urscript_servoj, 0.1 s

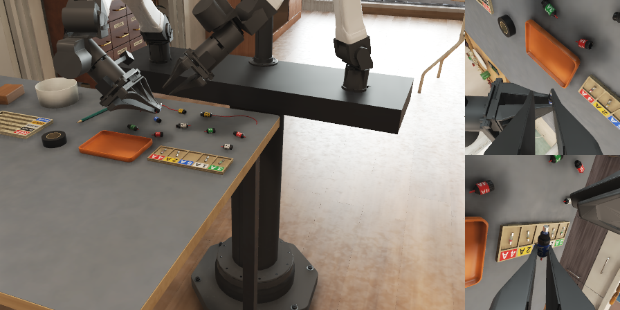R joints 16 50 61 62 46 5, 457 -58 897, -12 69 -71, -19 69 70, 11. L joints 42 15 122 -10 90 72, 396 -55 921, 60 -54 -59, -21 61 -76, 18. Camera 1266 514 1311, -79 -38 -48, -42 91 -1
servoj([0.2843, 0.8764, 1.0723, 1.0879, 0.8011, 0.0802]) # right
rq_move(218) # right
servoj([0.7254, 0.2590, 2.1310, -0.1821, 1.5642, 1.2486]) # left
rq_move(192) # left

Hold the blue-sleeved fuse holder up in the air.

rq_move(252) # right
servoj([0.7036, 0.3133, 2.1135, -0.2046, 1.5571, 1.2527]) # left
